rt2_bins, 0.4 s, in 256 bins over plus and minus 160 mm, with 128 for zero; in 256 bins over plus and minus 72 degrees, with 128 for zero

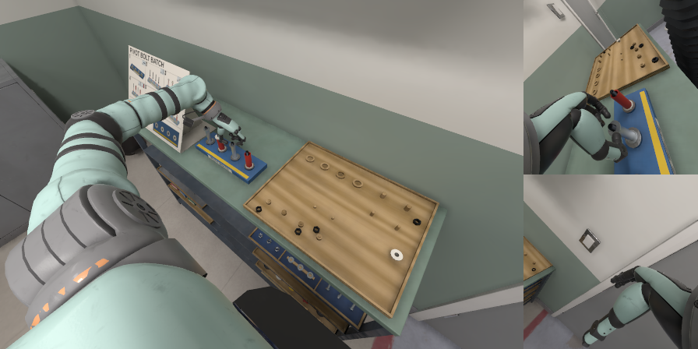R 405 -350 507, 0 0 -100, 100 0 0, 81, tips 13 -10 103, 18 89 104, 3 90 105. L 427 495 88, -4 -2 -100, -47 88 1, 18, tips 14 -18 90, 14 -60 91, 5 -37 62. Base. Head 40 47. Camera 98 52 582, 45 44 -77, 64 -76 -6

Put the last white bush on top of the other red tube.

0 128 128 128 128 128 128 0 128 128 128 128 128 128 128 128 128 128 108 146 128 128 129 181 128 130 128 128 125 128 128 128 128 128 128 128 128 128
